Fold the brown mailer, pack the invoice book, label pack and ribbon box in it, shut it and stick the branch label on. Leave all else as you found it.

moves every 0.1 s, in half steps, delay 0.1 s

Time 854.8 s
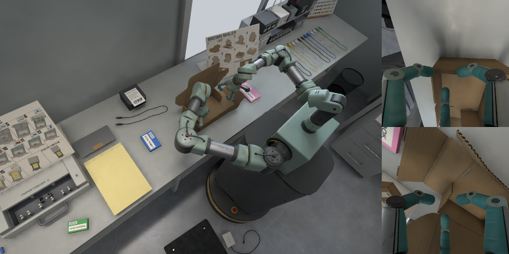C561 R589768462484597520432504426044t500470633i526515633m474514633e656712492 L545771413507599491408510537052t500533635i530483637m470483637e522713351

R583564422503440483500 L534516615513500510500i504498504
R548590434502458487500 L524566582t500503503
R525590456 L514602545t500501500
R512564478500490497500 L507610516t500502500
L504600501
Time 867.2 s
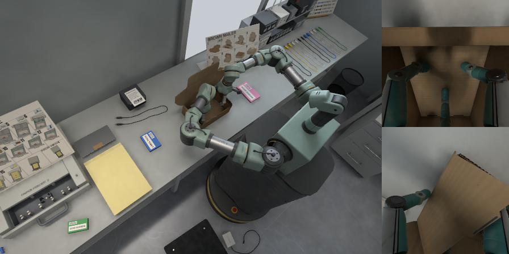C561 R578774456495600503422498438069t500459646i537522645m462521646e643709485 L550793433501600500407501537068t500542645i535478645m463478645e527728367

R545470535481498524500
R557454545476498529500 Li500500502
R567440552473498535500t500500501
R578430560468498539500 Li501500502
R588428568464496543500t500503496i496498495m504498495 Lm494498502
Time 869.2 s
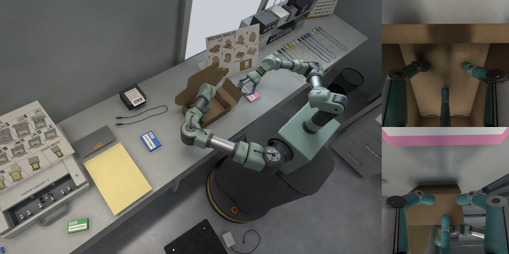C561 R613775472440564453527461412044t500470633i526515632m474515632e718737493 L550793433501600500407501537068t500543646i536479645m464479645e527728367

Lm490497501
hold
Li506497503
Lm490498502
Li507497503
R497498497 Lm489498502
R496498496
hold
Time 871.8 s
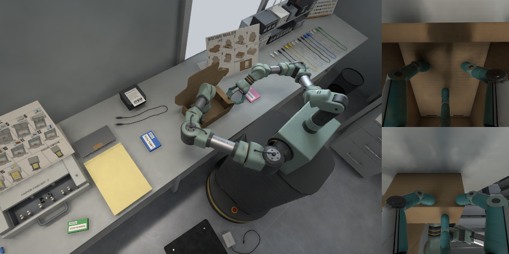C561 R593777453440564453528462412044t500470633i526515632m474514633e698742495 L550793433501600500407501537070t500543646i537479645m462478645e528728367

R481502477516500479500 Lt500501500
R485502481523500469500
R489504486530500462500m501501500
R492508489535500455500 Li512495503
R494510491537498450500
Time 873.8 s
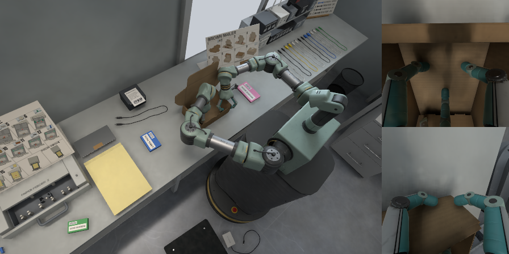C561 R592790448525591467509464407041t500476633i523513632m471518633e644723486 L550793434501600500407501538070t500543646i537478645m462478646e528728367

Ri496498500 Lm491499501
Rt500502500i496498500
Ri496498500
Rt500502500i496498500 Lt500500501i514495502
Ri496497500
Rt500502500i496497500
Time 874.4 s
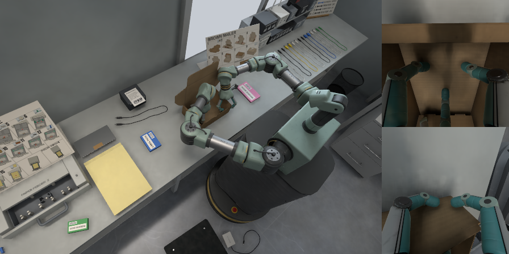C561 R593791448526591467509463407034t500479633i517510632m470519633e644723486 L550793433501600500407501537070t500543645i537479645m462478645e528728367

Rt500502500i496497500 Lm492499501
Rt500502500i495498500
Rt500503500i495498500 Li515495501
Ri494498500
Rt500503500i494497499 Li515495502m493499502
Rt500503500i493497499
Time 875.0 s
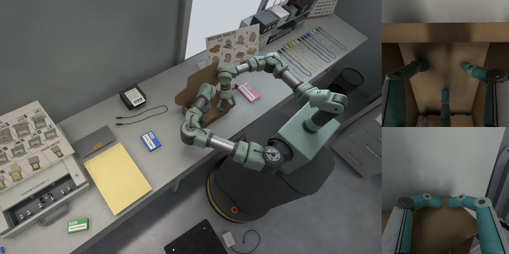C561 R593791448526591467509463407028t500483633i512506634m469519633e644723486 L550793434500600500407500537071t500543645i538478645m462478645e528728367

Rt500501500i493497498 Lt500501500i514496502m494500502
Rt500499500i495499498
Rt500505496i488496491m513491495
Rt500512491i481491482m522486488
Rt500516487i475488474m529483481
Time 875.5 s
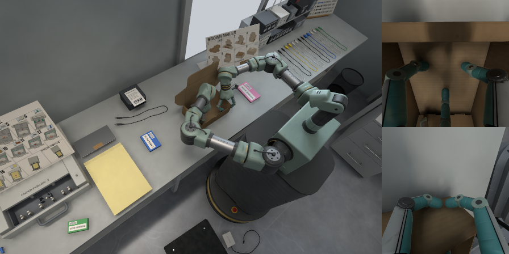C561 R593791448526591467509463407023t500486632i509502634m470518633e644723486 L550793434501600500407501537071t500543645i538479645m462478645e528728367

R497500500t500514490i478492479m526485482 Li513495503m494499502
R497502500t500514491i479492480m522487485
R499508499500500500500i478491480m518489487 Li512495503
R501514499497500500500t500514491m519489487
R503518497496500499500i477490480 Lm494499502
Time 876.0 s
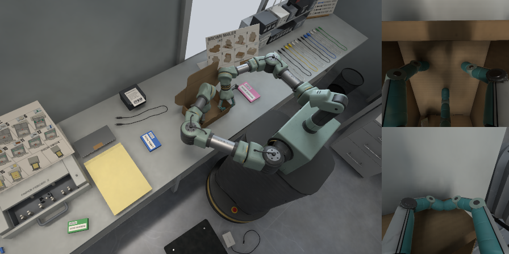C561 R593792449526591467509463407009t500491630i505500630m481512630e644723486 L550793434501600500407501537071t500543645i538479645m462479645e528728367

R501522496t500514490m518489487
R503520494496500496500t500514490i476489479m516490489 Li511495503
R501520496t500515489 Lt500500501
Rm515490489
R501520496i476489478 Lt500499500
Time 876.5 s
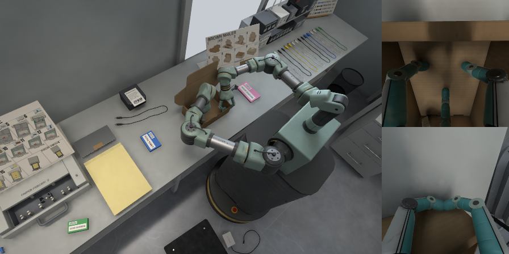C561 R594793449527590466509462408005t500491631i505500631m485510628e644725485 L550793434501600500407501538071t500543646i538479646m462479646e528728367

Rt500516488i475488477 Lm495499501
hold
Li511494502
Rm516489489
Ri475488476 Lm495498501
Lt500501500i510494502
hold
R503520494494500497500t500513490i478490481m512491492 Lm496498501
R503522494t500510493i481492486m508494496
R503524494493500496500t500509494i484493488m506495497
R504528493t500507496i485494491m504496499
R504532493492502494500t500506496i487495492m503497499
R504536493490502493500i487496493m502497500
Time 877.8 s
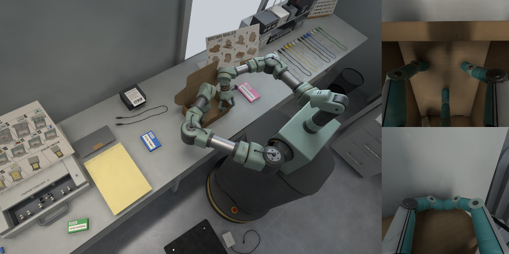C561 R594793449527590466510462408005t500491632i505500632m486510628e644725485 L550793434501600500407501537070t500543645i538479645m462479645e528728367

R506540492489502491500t500505497i488496493m501498500 Li509494502m497498501
R506542492
R506542492487502490500i489497494m500499501
R506542492t500505497
hold
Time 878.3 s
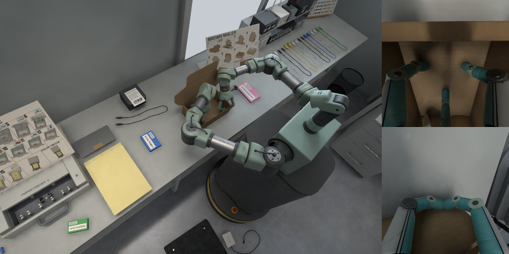C561 R594794448528590466510462408006t500490632i505500633m485509629e643725485 L550793433500600500407501537071t500543645i538479645m462479645e528728367

Li509493502m498498502
hold
Rm500499500
hold
Li508493502
Ri490497494
Lm498498501
hold
R509540492485504490500
R509544492483504488500t500505498i490498495 Li507493502
R509546492
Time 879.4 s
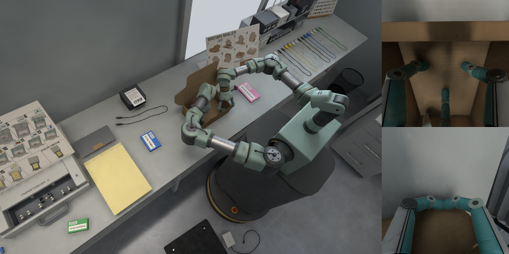C561 R593794448528590467510463408006t500490632i505500633m485509630e643725484 L550793434501600500407501538071t500543645i538479645m462479645e528728367

Rt500504498 Lm499498501
Rm499500500 Lt500499500
hold
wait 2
R506528494487504493500t500502498i493499496m499501500
R503512497492504497500t500493501i504506499m496503502 Li507493503m500498502
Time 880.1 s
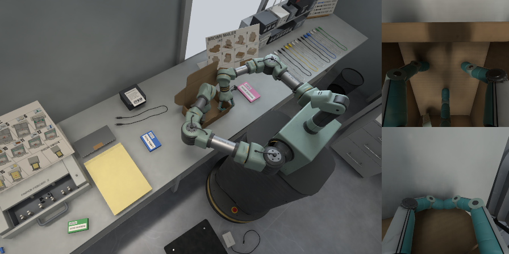C561 R593795448528590467510463408007t500490632i506500633m484509630e642725484 L550793433500600500407500537071t500543645i538479645m462478645e528728367

R500498500494504500500t500484502i516513500m492505503
R500486500497504503500t500481501i519514500m491505503
R501480501t500484500i519514499 Lm500499501
R501476501499504501500t500488500i511507500 Lt500501500i506494502
R500476500t500496499i504503500 Li506495502
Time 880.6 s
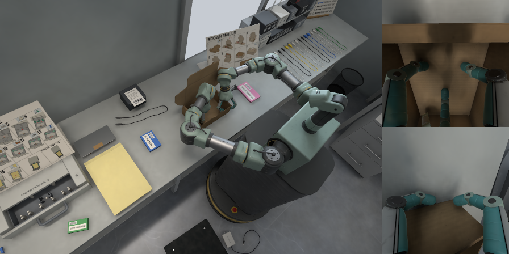C561 R593793449526591468510464407042t500470633i524514632m475514633e644724485 L550793434501600500407501537071t500542645i538477646m462477646e528728367

R501474499501502501500t500501500 L502518490m500500501
R501456496510500507500 L502480493t500501500i505495502
R502434493521500516500t500502500 L500434497
R496416496529500524500 L501386501m501500501
R494406497535500527500 L500350503503498503500i498502499m501501499
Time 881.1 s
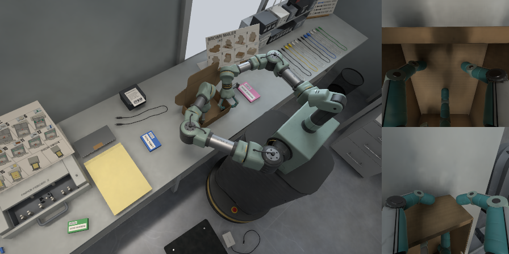C561 R593786449522594472511470405044t500470633i526516633m474515633e646720487 L550790433501600499407501537075t500543645i542473647m462477646e527727367

R489404500534500529500 L495350480501490501500i495505498
R486406500532502524500t500497502i504502504m495503504 L485366450500480500500e485432456
R500416506527512519500t500493508i508504511m491505511 L471400413500466500500e477452422
R518426510521524513500t500488513 L462430384500454500500e470478389
R544438519514536509500t500490510i507504508m493504508 L455454362500446500500i499501500
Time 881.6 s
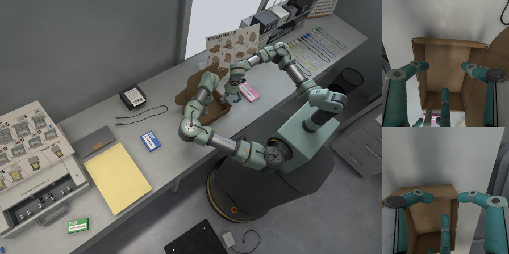C561 R590771450507599491513490401052t500467635i530517637m470517637e648706487 L548766429500600500405500530071t500543645i538478646m463478645e525711362

R562444526510544507500i504502504 L455462354499444499500
R575450531507548504500t500496502 L454466352499444499500
R577454531506548503500t500499500 L455468357499444499500
R569460528506542503500 L461472374497452500500
R555468522504534501500 L470478398499460501500
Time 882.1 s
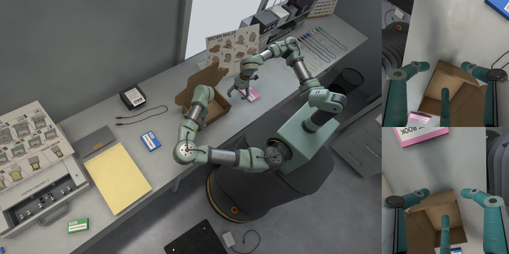C561 R602759455500600498483498401070t500456646i537521645m463521645e660699492 L538758400500600501400500491070t500543645i537478646m463478645e521710335

R537478515503522500500 L483486433497474500500
hold
hold
hold
L501498499500500500500
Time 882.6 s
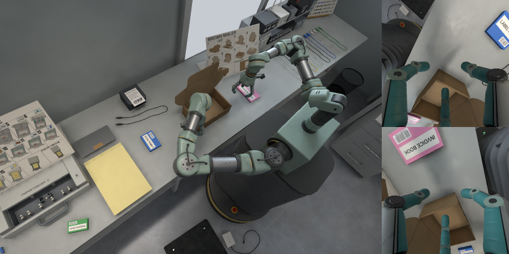C561 R607756457500600500471500404070t500457646i537521645m463521645e668697494 L534756389500600500403500477070t500543645i537478646m463478645e522709321

hold
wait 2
R504498499
R506498500
hold
R506498500
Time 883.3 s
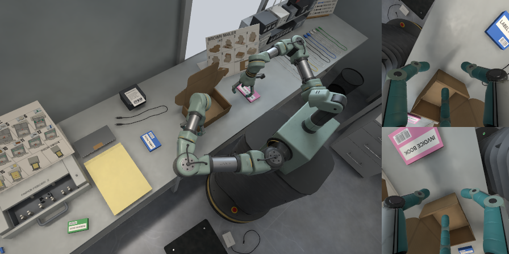C561 R607756457500600500471500404070t500457646i537521645m463521645e668697494 L534756389500600500403500477070t500543645i537478646m463478645e522710321

hold
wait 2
Lt500505502i504498502m496498502
Lt500517504i514492504m485492504
Lt500528503i526485503m474485503
Lt500532499i529484499m474485500
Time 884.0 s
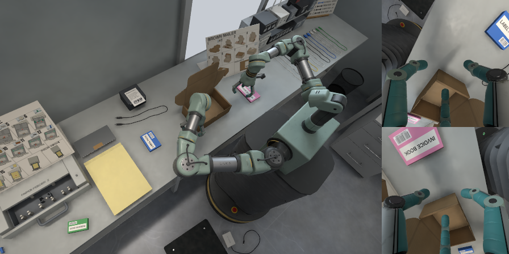C561 R608756457500600500471500404070t500457646i537521645m463521645e668697494 L534756389500600500403500477089t500553649i545474649m455474649e522710321

Lt500521498i521488497m479488497
Lt500512498
Lt500506499
hold
Lt500501500
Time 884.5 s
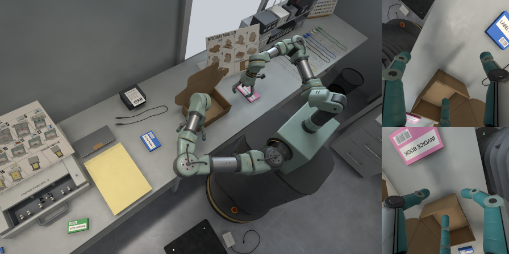C561 R608756457500600500471500404070t500457646i537521645m463521645e668697494 L534756389500600500403500477142t500582647i570460647m430459647e522710321

Lt500499500
Rt500495502i504503502m496503502
Rt500485504i514509504m485509504
Rt500474503i526515503m476514503
Rt500470500i529516500m474515501
Rt500475497i521512497m479512498
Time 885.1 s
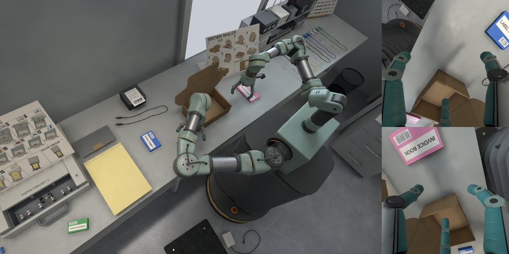C561 R608756457500600500471500404099t500443649i550529649m450529649e668697494 L534756389500600500403500477142t500582647i570460647m430459647e522710321

Rt500486497
Rt500494498m494503498
hold
hold
B500500499
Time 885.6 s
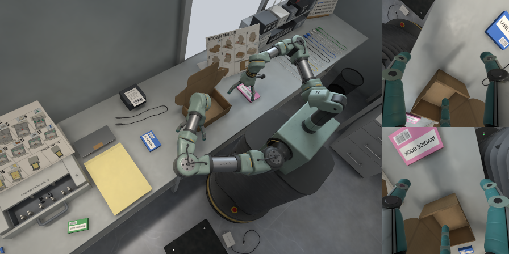C561 R608756457500600500471500404142t500418646i571541647m430541647e668697494 L534756389500600500403500477142t500582647i570460647m430459647e522710321

B500504491
B500510477
B501514466
B501513468
B501508482
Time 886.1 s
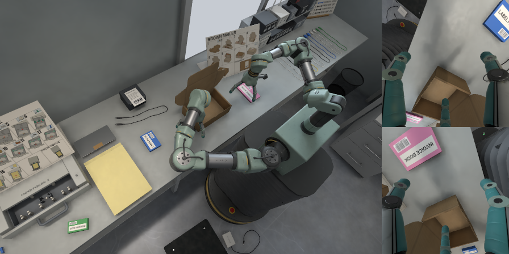C561 R611756458500600500465500406142t500418646i571541647m429541647e673697491 L534756395500600500401500484142t500582647i570459647m430459647e517710326

L503496500
hold
hold
R526518533500532500500t500504501i496498501m504498501 L503498500
R546538564500564500500t500512504i486492505m514492505 L500500497
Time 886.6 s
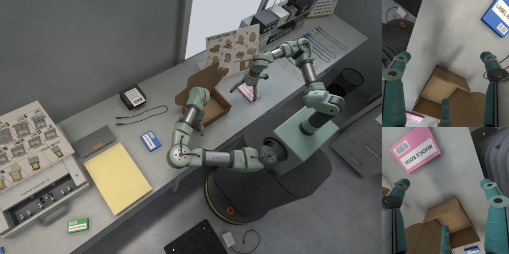C561 R612756458500600500463500407142t500418646i571541647m429541647e675697489 L533756397500600500401500485142t500582647i570459647m430459647e515709330

R565556596500592500500t500505502i495497502m505497502
R576566610500604500500t500512503i485491504m515492504
R582568613500608500500t500498499i501501499m499501499
R581574611500608500500t500507501i490494502m510494502
R576580604501604499500t500493497i509505496m491505496
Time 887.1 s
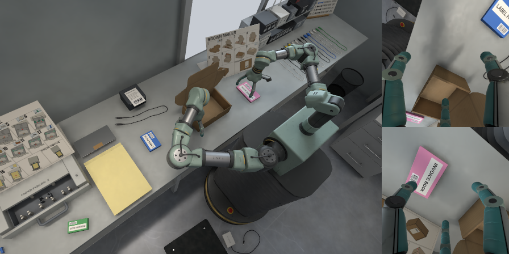C561 R624767476500600499418499443122t500428649i559534650m441534650e690706492 L533756396500600500401500485142t500582647i570459647m430459647e515710330

R568588593501594499500t500494497i509505496m491505496
R549590567501568499500
R529584539t500497499m495503498
R514560517
R506534503
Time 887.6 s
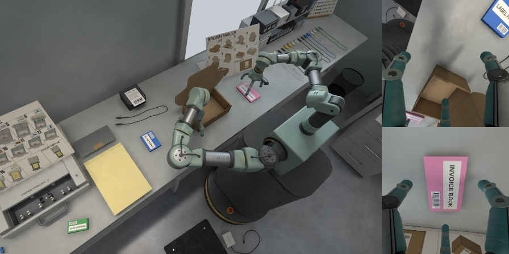C561 R633782490500600499401500488139t500422646i567539647m433539647e704718492 L533756396500600500401500485142t500582647i570459647m430459647e515710330

hold
R501502499501500501500
hold
hold
R500508497
R499518496500498500500t500502500i499499500
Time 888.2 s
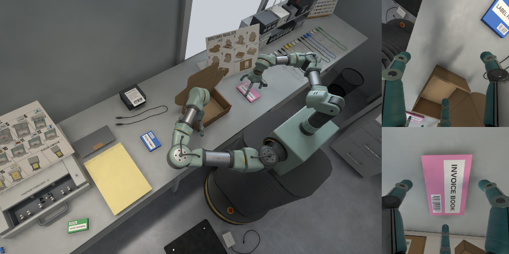C561 R634786491500600500401500490140t500422647i568539646m433539647e704721492 L533756396500600500401500485142t500582647i570459647m430459647e515710330

R499528496t500506501i493496502m506497502
R500530497t500504500i497498500m503498500
R499526499t500503500i497498500m504498500
R500520500t500503501i495497501m505497501
R501512499t500500499i499500500m501500500
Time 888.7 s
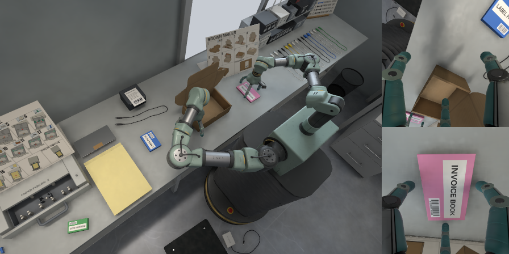C561 R634790491500600500401500489131t500427647i563536647m436537647e704723492 L533756396500600500401500485142t500582647i570459647m430459647e515710330

R501506499t500503501i493496501m506497501
Rt500510502i486492502m514492502
Rt500502500i498499500m501499500
Rt500506500i494496501m506496501
Rt500512500i487492500m514492500
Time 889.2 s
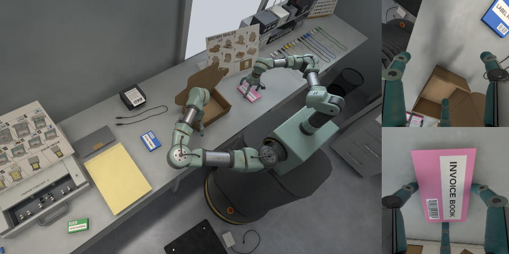C561 R633793491500600500401500489111t500434649i553531649m446532649e704724492 L533756396500600500401500485142t500582647i570459647m430459647e515710330

Rt500517500i479488499m521488499
Rt500515500
Rt500517499i479488498m519489498
hold
hold
Ri480487498
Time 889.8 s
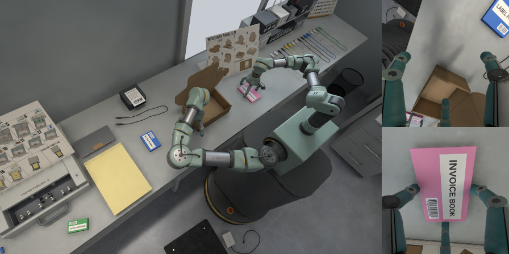C561 R634793491500600500401500489105t500438647i551530648m448530648e704724492 L533756396500600500401500485142t500582647i570459647m430459647e515710330

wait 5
R500496497i480486498m519490499
hold
hold
R500488497
R501472499
R500436497
R497400494500496500500e496442504
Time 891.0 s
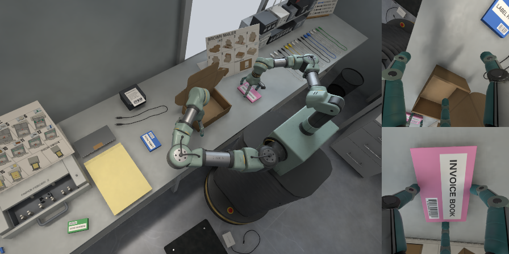C561 R633792490500600500401500489104t500438647i551530648m449530648e703724492 L533756396500600500401500485142t500582647i570459647m430459647e515710330

R481382477500484500500m519491499e479430504
R461386454500468500500e455430505
R435412427500452500500e421444505
R416440408500438500500
R405460397500430500500
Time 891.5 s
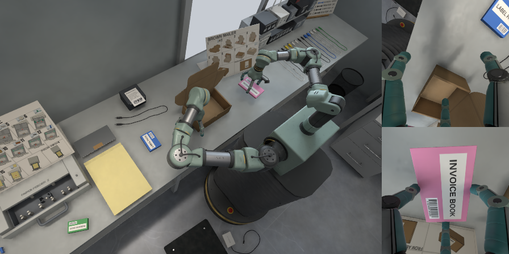C561 R629774486499600500403499477104t500438647i552530648m449530648e699713492 L533756396500600500401500485142t500582647i570459647m430459647e515709330

R402468391500426500500
R400470391500426500500
R398472393500426500500
R392478401500426500500
R385482408500424500500
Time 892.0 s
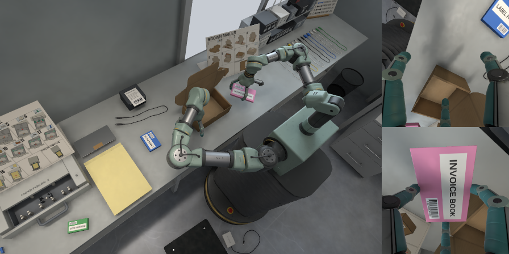C561 R610768466500600500423500436104t500438647i552530648m449530648e676707491 L533756396500600500401500485142t500582647i570459647m430459647e515710330

R377488419500424500500
R369490429500424500500
R367494435500426500500
R365496439499426501500
R366496440500426503500
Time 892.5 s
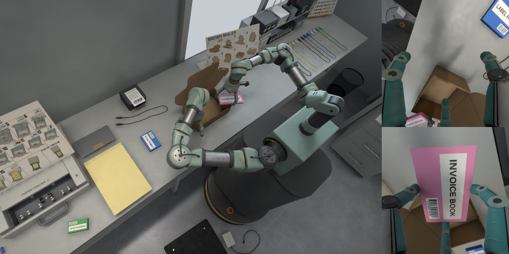C561 R587765451501600500463500407104t500438647i552530648m449530648e650703482 L533756396500600500401500485142t500582647i570459647m430459647e515710330

R371496442500428503500
R389496449500438503500
R413500459501450501500
R445500475501468501500
R473498487
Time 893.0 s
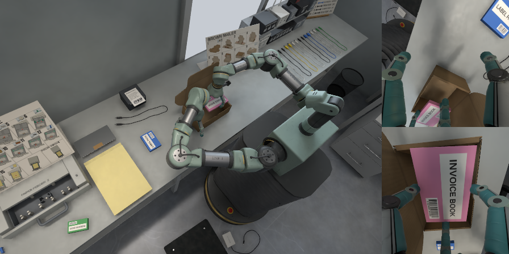C561 R563766441501600500506500400104t500438647i552530648m449530648e629701467 L533756396500600500401500485142t500582647i570459647m430459647e515710330

hold
hold
R501496499
hold
hold
